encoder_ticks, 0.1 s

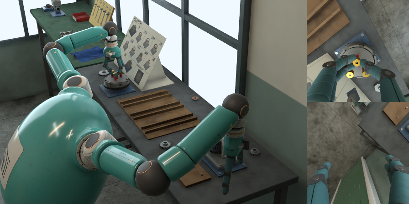R joints 156 108 -98 93 107 -113 -31, 430 -475 225, 1 1 -100, 65 76 1, 126, tips 0 -75 146, 12 74 147, -12 74 147. L joints 132 130 -94 96 -79 98 143, 341 604 109, 1 0 -100, -85 52 -1, 8, tips 0 13 145, 12 -11 146, -12 -13 146. Torso joints 328. Base. Camera -112 -1412 1070, 27 83 -49, 94 -33 -4
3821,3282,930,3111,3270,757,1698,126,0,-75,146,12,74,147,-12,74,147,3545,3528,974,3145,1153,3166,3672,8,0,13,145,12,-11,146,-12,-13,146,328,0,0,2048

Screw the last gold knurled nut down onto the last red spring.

3822,3281,931,3111,3270,757,1699,126,0,-75,146,12,74,147,-12,74,147,3540,3525,976,3143,1151,3164,3372,0,0,0,139,12,-1,142,-12,-4,143,327,0,0,2048
